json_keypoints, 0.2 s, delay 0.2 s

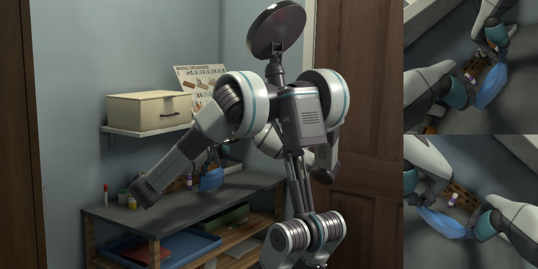R 627 -93 135, 1 -1 -100, 91 40 0, 3, tips 20 46 154, 30 65 156, 6 76 153. L 571 48 133, 9 4 -99, -99 6 -9, 0, tips 21 -43 153, 30 -61 155, 6 -59 153. Base. Camera -1296 1068 718, 86 -47 -19, -48 -88 0
{"right": {"points": [625.8, -92.6, 255.2, 616.0, -98.1, 135.2, 637.4, -88.6, 135.3], "thumb": [20.4, 46.4, 153.6], "index": [30.2, 64.7, 155.5], "middle": [5.5, 75.7, 153.0]}, "left": {"points": [559.9, 43.0, 252.2, 561.2, 48.4, 131.9, 581.0, 47.1, 133.7], "thumb": [21.4, -42.6, 153.1], "index": [29.6, -61.5, 154.6], "middle": [5.7, -59.4, 153.2]}, "base": [0.0, 0.0, 0.000]}

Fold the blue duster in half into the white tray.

{"right": {"points": [625.7, -91.9, 255.2, 617.6, -97.4, 135.2, 635.9, -89.3, 135.3], "thumb": [22.4, 57.4, 150.3], "index": [29.4, 55.2, 152.2], "middle": [5.5, 76.0, 153.4]}, "left": {"points": [559.9, 42.9, 253.2, 561.0, 48.4, 132.9, 581.2, 47.1, 134.8], "thumb": [22.5, -51.7, 151.1], "index": [29.6, -54.9, 152.2], "middle": [5.8, -58.5, 152.7]}}
